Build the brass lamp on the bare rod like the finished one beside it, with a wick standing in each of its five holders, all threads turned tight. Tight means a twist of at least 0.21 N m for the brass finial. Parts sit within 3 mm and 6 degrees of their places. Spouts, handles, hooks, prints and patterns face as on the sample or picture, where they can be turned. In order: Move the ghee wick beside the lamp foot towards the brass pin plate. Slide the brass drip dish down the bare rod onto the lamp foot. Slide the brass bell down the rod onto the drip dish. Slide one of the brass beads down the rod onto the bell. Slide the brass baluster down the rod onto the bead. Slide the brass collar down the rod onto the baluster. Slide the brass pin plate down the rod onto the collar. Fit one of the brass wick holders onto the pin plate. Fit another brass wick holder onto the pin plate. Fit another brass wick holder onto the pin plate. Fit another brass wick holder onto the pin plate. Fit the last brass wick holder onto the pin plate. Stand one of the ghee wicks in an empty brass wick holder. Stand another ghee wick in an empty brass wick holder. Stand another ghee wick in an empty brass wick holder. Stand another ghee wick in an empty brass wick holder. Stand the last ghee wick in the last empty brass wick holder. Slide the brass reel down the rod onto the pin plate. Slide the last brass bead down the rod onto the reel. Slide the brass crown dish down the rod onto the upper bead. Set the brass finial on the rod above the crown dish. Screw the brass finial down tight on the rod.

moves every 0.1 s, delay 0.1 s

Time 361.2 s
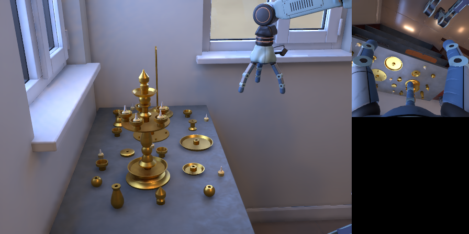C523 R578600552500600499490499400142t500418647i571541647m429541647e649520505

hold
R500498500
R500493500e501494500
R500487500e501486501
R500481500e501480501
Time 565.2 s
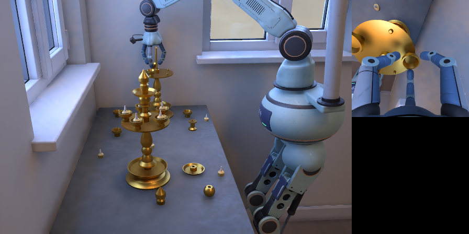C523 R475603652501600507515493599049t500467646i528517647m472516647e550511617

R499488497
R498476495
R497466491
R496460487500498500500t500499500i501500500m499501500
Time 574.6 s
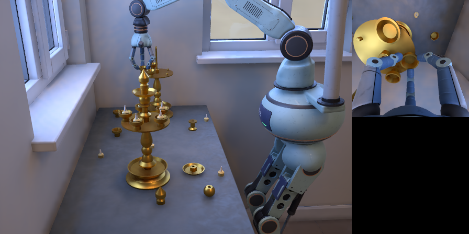C523 R464603638499600500410500544036t500472647i522512646m478513646e544517614

hold
R500500500
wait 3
Ri489491495m510490495
Rt500506498i495496498m505495498
R500501500t500499500i501500500m500501500
Rt500498500i502501500m498501500
Rt500496500i504502500m496502500
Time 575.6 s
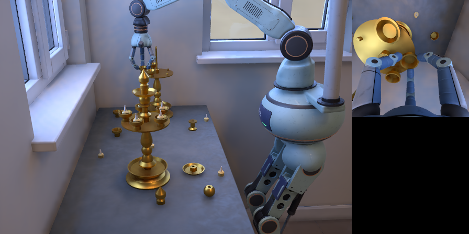C523 R464603638499600500410500544040t500470647i523513646m477514646e544517614

Rt500495500i505503500m495502500
Rt500497500i505503500
hold
hold
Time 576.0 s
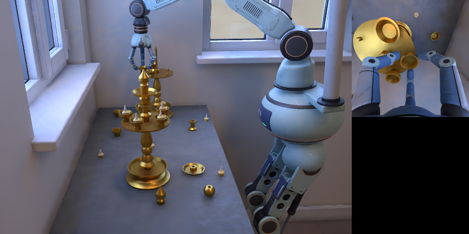C523 R464604638499600500410500544049t500466647i528516646m472516646e544517614

hold
R500498500
Rt500501500
hold
hold
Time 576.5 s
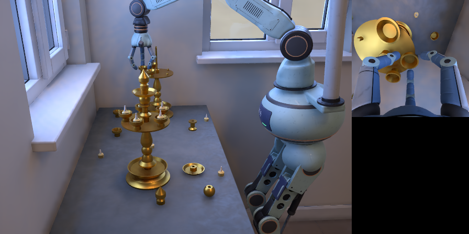C523 R464603638499600500410500544050t500467647i529517646m472516646e544517614

R500492495500499500500
R499484489500497500500t500499500i501500500m499501500
R495483476500496500500
R490488464500494500500
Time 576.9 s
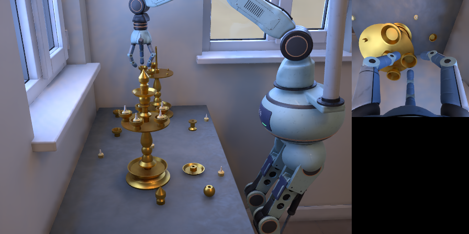C523 R464598633499600500409499541051t500467647i529517646m471517647e545515611

R485499457500492500500
R483510455500491500500
R483519457500491501500
R483526461500491501500
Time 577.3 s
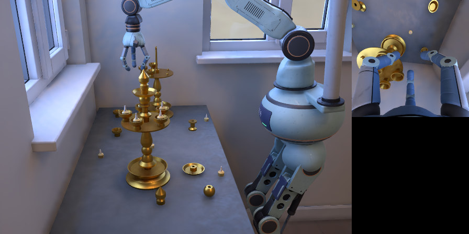C523 R457600616499600500405499531051t500466647i530517646m471517647e542517604

R484531464500490501500
R484535466500489501500
R485536468500490501500
R486538469500490501500
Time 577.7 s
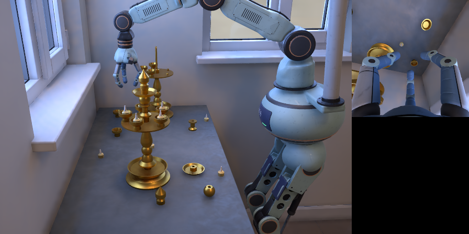C523 R450616599498600500401498514051t500466647i530517646m471517647e534529595

R487539470500490501500
R488540471500491501500
R489542473500492501500
R491541477500493501500
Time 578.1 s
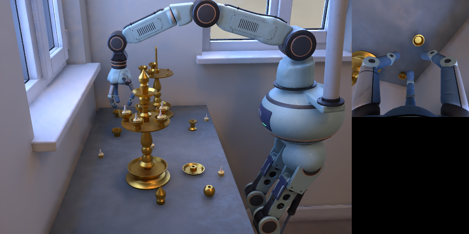C523 R445631587497600500400497502051t500466647i530517646m471517647e530540591

R494536484500494501500
R497528491499496501500
R499515497499498501500
R500507500500499500500
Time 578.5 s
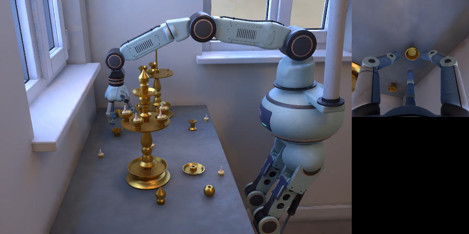C523 R443646581497600500400497494051t500466647i530517646m471517647e526554587

hold
hold
hold
R498506499
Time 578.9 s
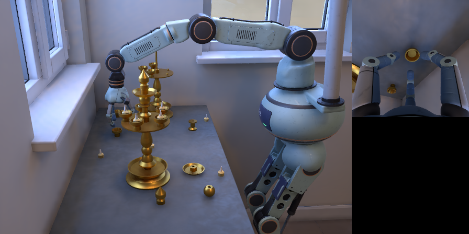C523 R442646581497600500400497493051t500466647i530517646m471517647e526555587

R496513499
R496518499
R497519499
R499516499
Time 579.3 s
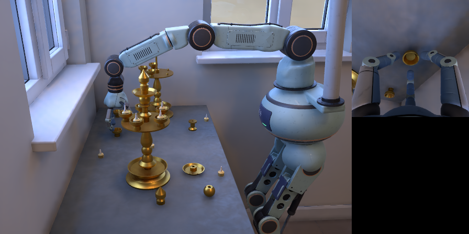C523 R441652581497600500400497494051t500466647i530517646m471517647e525561587

R499511500
R499505500
R500502500
hold
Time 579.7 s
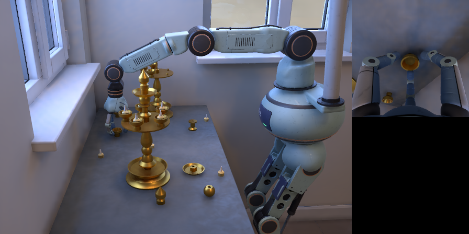C523 R441656581497600500400497494051t500466647i530517646m471517647e525566586

Rt500506500i496498500m504497500
hold
Rt500506500i496498500m504497500
Rt500506500i496498500m504498500
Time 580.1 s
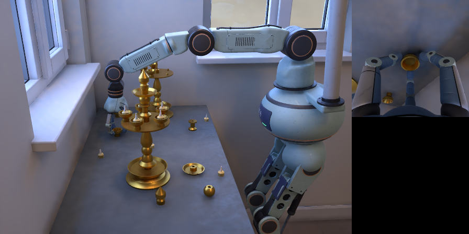C523 R441656581497600500400497494043t500472647i526515646m474515647e525566586

Rt500506500i496498500m504498500
Rt500500499i496498500m500500499
Rt500503498i497498499m504497498
Rt500508497i492495497m509494496
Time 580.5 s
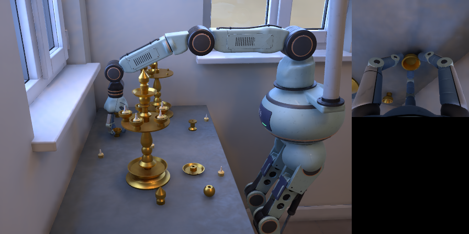C523 R441656581497600500400497494039t500474647i524514647m475515646e525566586

Rt500510497i491495496m511493496
hold
hold
hold
R501491501
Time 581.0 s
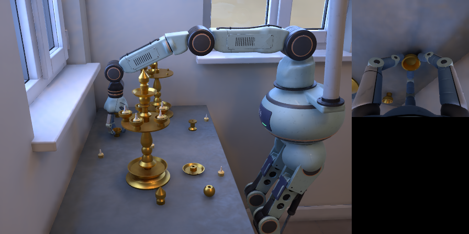C523 R441656581497600500400497494037t500476647i523513646m476514646e525566586

R504480503
R509469506500501500500
R515462509500502500500
R521458513500502500500t500509497i490494496m512493496
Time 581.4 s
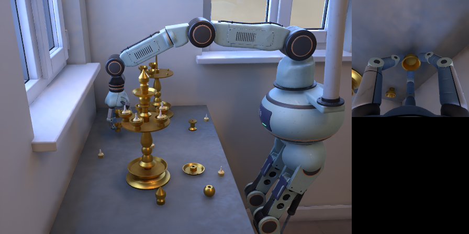C523 R444646582496600500400496495037t500476647i523514646m476514646e527549588

R525458515500502500500t500510496i488493495m513492495
R526459516500502500500t500511495i487492494m514491494
R527460517500503499500
R527462518500503499500t500511496
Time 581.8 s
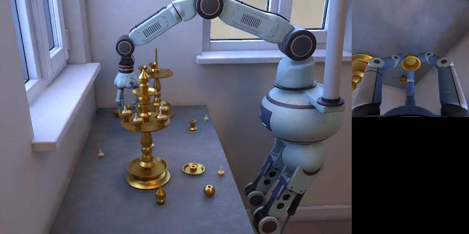C523 R453630588495600500400495497036t500476646i523513646m476514646e534530590

R527463518500503499500
R528464519500503499500
R529464520500503499500
R529465522
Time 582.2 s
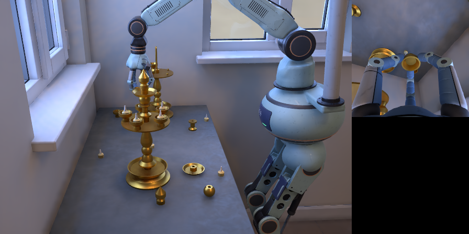C523 R465614596496600500400496502036t500476646i523513646m476514646e545512594

R529467523500502499500
R529469525500503499500
R530472528500503499500
R529479533500502499500
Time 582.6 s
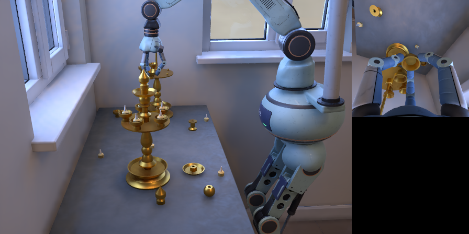C523 R480598608496600500400496506036t500476646i523513646m476514646e561496599

R527488535500502499500
R522498533
R515507528500502500500
R509514522t500509497i489494496m512492496
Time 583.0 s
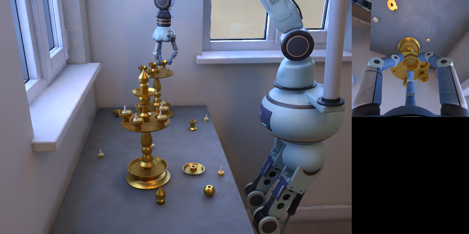C523 R490594621496600500400496508036t500476646i523513646m476514646e567492603

R506517515t500508498i491495497m510494497
R503513508t500508497
Rm510494496
R500501500i491495496
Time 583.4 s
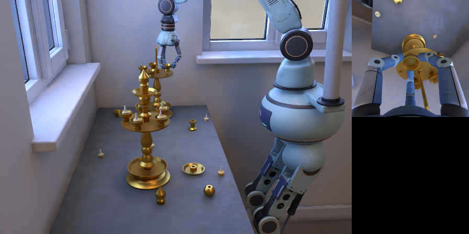C523 R493600628496600500401496510037t500476647i523513646m476514647e566493606

hold
hold
R500502500501500499500
R500504501
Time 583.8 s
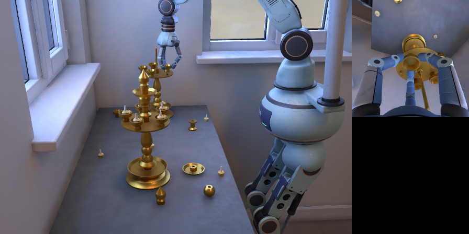C523 R493601628497600500401497510036t500476647i523513646m476514647e566493606

R500505501501500499500
R500504501
R500504500
R501504500
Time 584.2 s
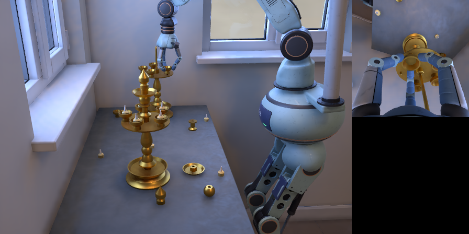C523 R493603628497600501401497510036t500476647i523513646m476514647e565494606

R501504500
R500504500
R499504500
hold
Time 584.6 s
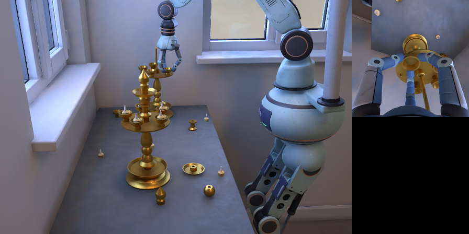C523 R493605628497600501401497510036t500476647i523513646m476514646e564495606

hold
R500501500t500506498i493497498m507495498
Rt500501500i498499500m502499500
R500500500t500498500i501501500m499501500
Rt500496500i503502500m497502500
Rt500492500i505503500m495503500
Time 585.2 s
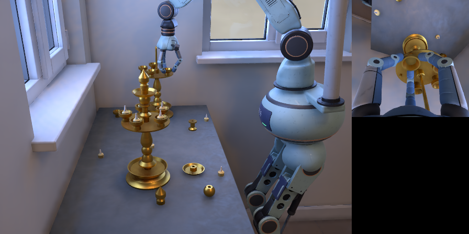C523 R493604628497600501401497510041t500473647i525514646m474515647e564495606

Ri505503500m495502500
Rt500496500i502501500m499500500
hold
hold
R500499500
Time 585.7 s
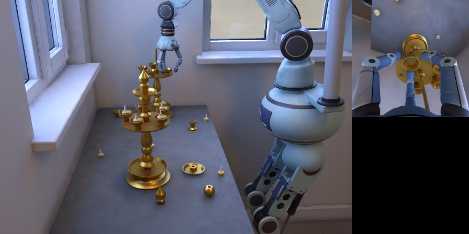C523 R493605628497600501401497510050t500467647i528516646m471516647e564495606

R500498500
hold
hold
R500491498
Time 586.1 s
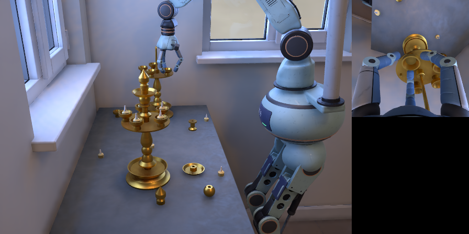C523 R493604628497600501401497510050t500467647i528516646m471516647e564494606

R499482494t500499500i501501501m499501500
R497477485501501501500
R494480476i501500500
R485486470501501501500
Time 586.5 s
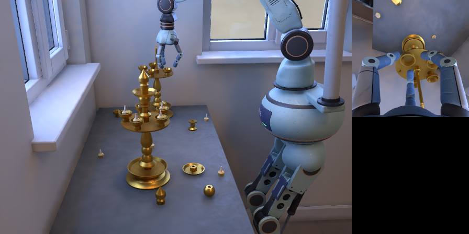C523 R492597624496600502401496511052t500466647i529517647m471517647e567492604

R474495469500501502500
R464503475500501502500
R457509482501502503500
R455516491501502503500
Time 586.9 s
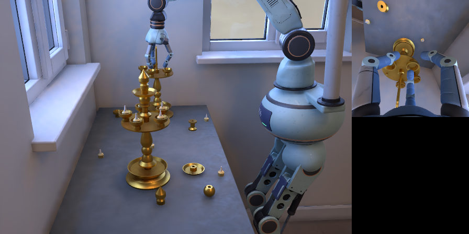C523 R479595612494600503401494512052t500466647i530517647m471517647e563495599

R456521499501502503500
R458526505501502504500
R461529509501501504500
R464532513501501504500
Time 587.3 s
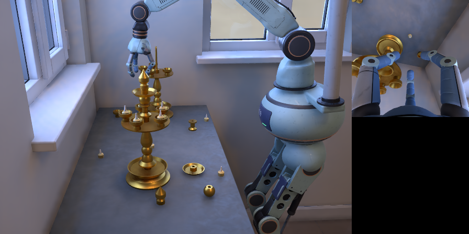C523 R461605612491599505402490515052t500466647i530517647m471517647e548508599

R468534517501502504500
R471537520501502504500
R473538521502502504500
R475540522
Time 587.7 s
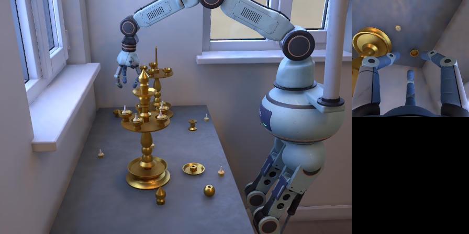C523 R445622620486599507403485518052t500466647i530517647m471517647e535530604

R477540522501501503500
R480539522501501503500
R482538521501501503500
R487533517501501503500
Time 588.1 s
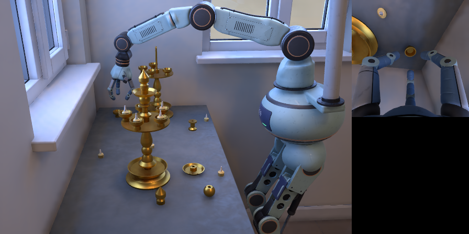C523 R436638629483598509404482519052t500466647i530517647m471517647e528551608

R491527512
R495515507
R499507503
hold
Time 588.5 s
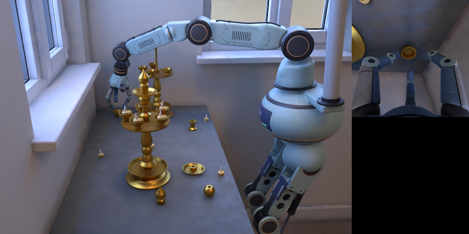C523 R434646632482598509404480520052t500466647i530517647m471517647e527560610

R500500500
hold
hold
R500507500
R499514500
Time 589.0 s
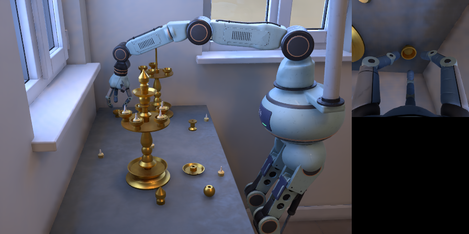C523 R434646632481598510404480520052t500466647i530517647m471517647e527560610

R499518500
R499518500
R500516500
R500511500
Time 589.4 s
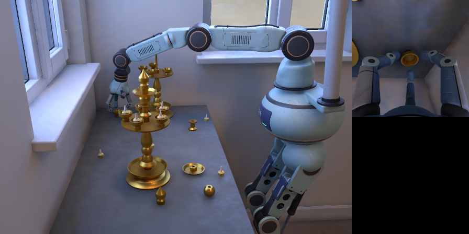C523 R433654632482598509404480520052t500466647i530517647m471517647e527567610

R499505500
hold
hold
Rt500506500i496498500m505497500
hold
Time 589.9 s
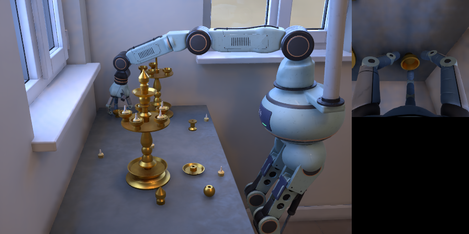C523 R433656632482598510404480520052t500466647i529517647m471517647e527570610

Rt500506500i496498500m505497500
Rt500506500i496498500m505497500
Rt500503500i496498500m502498500
Rt500500499i496498500m500500499
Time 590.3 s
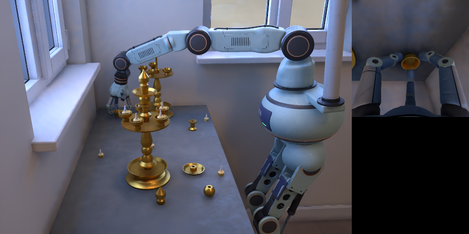C523 R433656632482598510404480520040t500473647i525514647m476514647e527570610

Rt500505498i496498498m506496497
Rt500510496i491495496m512493495
Rt500514495i486492493m517490493
Ri485491494m517490493
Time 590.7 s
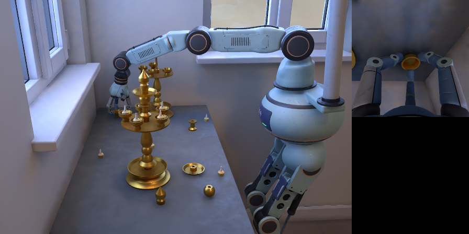C523 R433656632482598510404480520037t500474647i524514646m476514646e527570610

hold
Ri485493494
hold
Ri485495494
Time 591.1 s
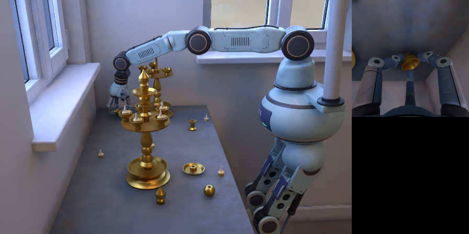C523 R433656632482598510404480520033t500477646i523511646m478512646e527570610

Rm516493494
R501498499
R502491498
R502481497
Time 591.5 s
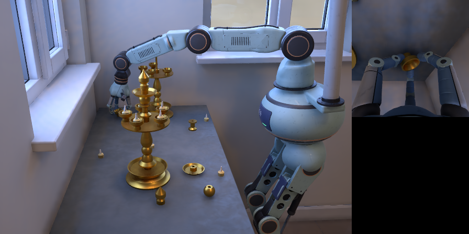C523 R434655632482598510404480520033t500478646i523512646m478512646e526569610

R505468495
R508458492
R510453489500499500500
R512453487
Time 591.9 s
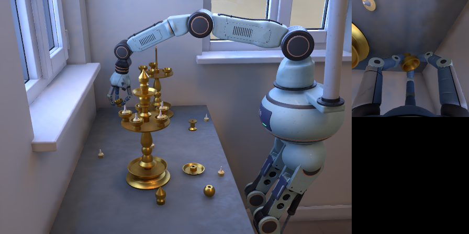C523 R436641629481598510404479519032t500478645i522512646m479512646e528553609

R515453485500498499500
R518455483
R521456483499498499500i485494494m516493493
R523458483499498499500
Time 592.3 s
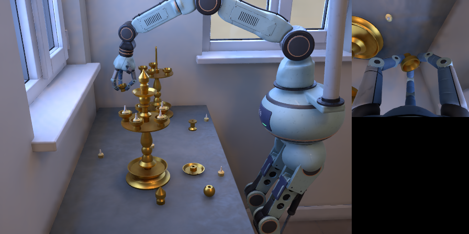C523 R444618621481598509403480516032t500478645i522512646m479513646e537526604

R526461484500498500500
R530463485500498500500
R535465487500498499500
R538467490500498499500
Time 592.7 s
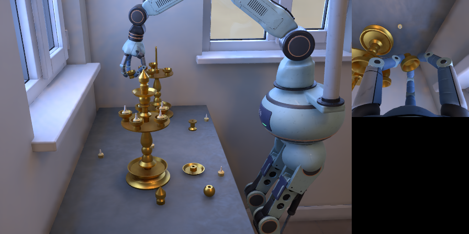C523 R456603615480598508403479514032t500478645i522513646m479513646e546511601

R541472496500498499500t500508497i484495493
R544475502500498499500
R544479509499498499500
R544482515499498499500
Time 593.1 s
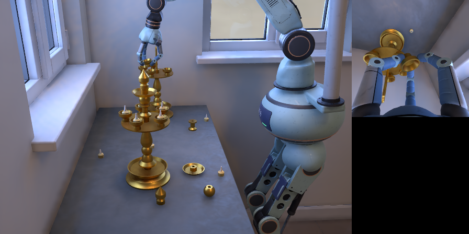C523 R476591615480598508403479510032t500478645i521513645m479513646e566492599

R542488523500498499500
R537493531500498499500
R528500540
R518507546500499499500i486493494m516493493
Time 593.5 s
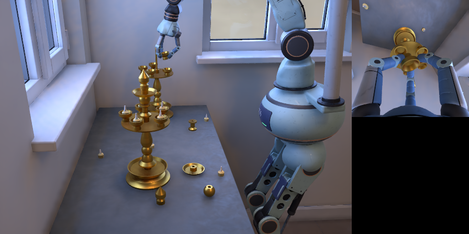C523 R492587628480598507402479508032t500478645i521514645m479513646e578486602

R507517545500498499500
R501524541
R498526528501499500500
R498524515
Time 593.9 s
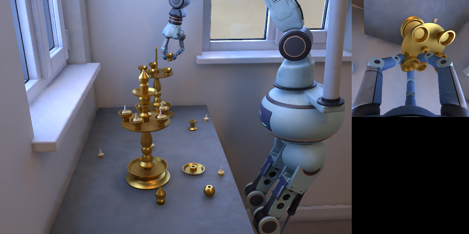C523 R494597645480598506402480505032t500478646i521513645m479513646e573490609

R499515505
R500506501
hold
hold
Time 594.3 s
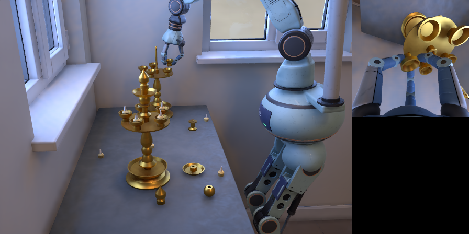C523 R494601646480598507402480505032t500478646i521513645m479513646e571491611

hold
R500501500
R499502500500500502500
R499503501500500503500
R498503501500500503500
R498503501500500503500
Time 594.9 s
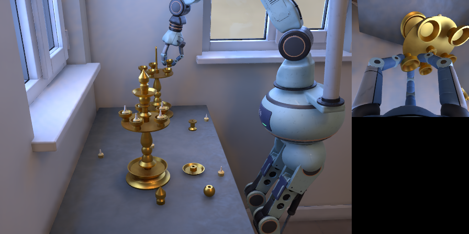C523 R493601646478597507403477505032t500478646i521513645m479513646e571491611

R499503501500500504500
R499503501500500504500
R498503501500500503500
R499504500500500503500
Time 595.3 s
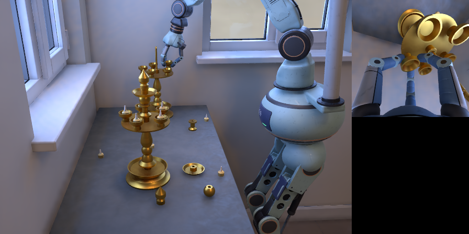C523 R492603647472596507404472505032t500478646i521513645m479513646e572491611

R499504500
R499504500i486492494m516494493
R500505500
R500505500
